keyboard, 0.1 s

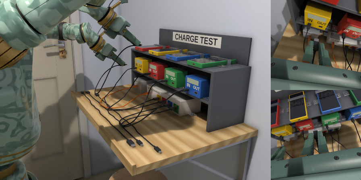R -1 107 911, 69 64 32, 42 0 -91, 11. L -67 215 1074, 66 65 37, 49 0 -87, 15. Base. Camera 372, 0 30 95, 100 1 0

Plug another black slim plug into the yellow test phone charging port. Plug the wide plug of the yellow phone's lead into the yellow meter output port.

R> d2 f1 w2 x11 L> d12 f9 w5 e1 x15
